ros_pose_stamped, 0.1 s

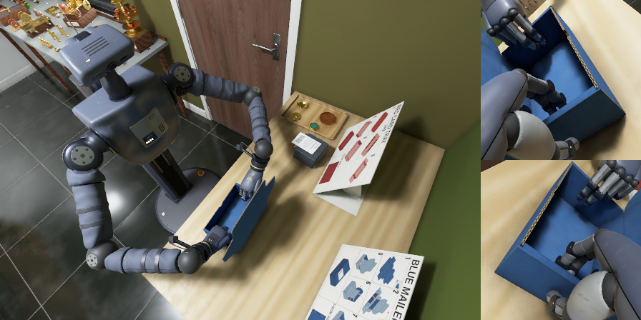R 510 -136 45, 1 7 -100, -8 99 7, 14, tips 16 33 121, 23 63 124, 6 63 122, -10 43 57, -22 42 51. L 488 90 50, 4 -8 -100, -8 99 -9, 29, tips 15 -25 125, 24 -69 125, 7 -68 125, -10 -38 69, -22 -39 60. Base. Camera 778 -205 969, -39 37 -84, 79 60 -9
right_pose: {position: {x: 0.5104, y: -0.1356, z: 0.0448}, orientation: {x: -0.042, y: 0.998, z: 0.035, w: 0.005}}
right_gripper: {position: 0.0142}
right_thumb: {thumb_x: 0.0156, thumb_y: 0.0334, thumb_z: 0.1214}
right_index: {index_x: 0.0230, index_y: 0.0628, index_z: 0.1239}
right_middle: {middle_x: 0.0060, middle_y: 0.0625, middle_z: 0.1219}
right_ring: {ring_x: -0.0102, ring_y: 0.0431, ring_z: 0.0574}
right_little: {little_x: -0.0223, little_y: 0.0420, little_z: 0.0508}
left_pose: {position: {x: 0.4877, y: 0.0898, z: 0.0504}, orientation: {x: -0.042, y: 0.998, z: -0.043, w: 0.016}}
left_gripper: {position: 0.0286}
left_thumb: {thumb_x: 0.0153, thumb_y: -0.0250, thumb_z: 0.1247}
left_index: {index_x: 0.0237, index_y: -0.0687, index_z: 0.1252}
left_middle: {middle_x: 0.0066, middle_y: -0.0685, middle_z: 0.1254}
left_ring: {ring_x: -0.0102, ring_y: -0.0384, ring_z: 0.0690}
left_little: {little_x: -0.0217, little_y: -0.0388, little_z: 0.0598}
base: {forward: 0.0000, left: 0.0000, turn_left: 0.000}

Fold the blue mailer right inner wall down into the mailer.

right_pose: {position: {x: 0.5102, y: -0.1346, z: 0.0547}, orientation: {x: -0.042, y: 0.997, z: 0.065, w: -0.005}}
right_gripper: {position: 0.0074}
right_thumb: {thumb_x: 0.0167, thumb_y: 0.0405, thumb_z: 0.1190}
right_index: {index_x: 0.0229, index_y: 0.0623, index_z: 0.1239}
right_middle: {middle_x: 0.0060, middle_y: 0.0626, middle_z: 0.1218}
right_ring: {ring_x: -0.0099, ring_y: 0.0427, ring_z: 0.0593}
right_little: {little_x: -0.0218, little_y: 0.0420, little_z: 0.0507}
left_pose: {position: {x: 0.4884, y: 0.0889, z: 0.0563}, orientation: {x: -0.039, y: 0.997, z: -0.061, w: 0.002}}
left_gripper: {position: 0.0287}
left_thumb: {thumb_x: 0.0152, thumb_y: -0.0246, thumb_z: 0.1249}
left_index: {index_x: 0.0237, index_y: -0.0688, index_z: 0.1251}
left_middle: {middle_x: 0.0066, middle_y: -0.0687, middle_z: 0.1255}
left_ring: {ring_x: -0.0102, ring_y: -0.0424, ring_z: 0.0790}
left_little: {little_x: -0.0215, little_y: -0.0388, little_z: 0.0598}
base: {forward: 0.0001, left: 0.0000, turn_left: -0.001}
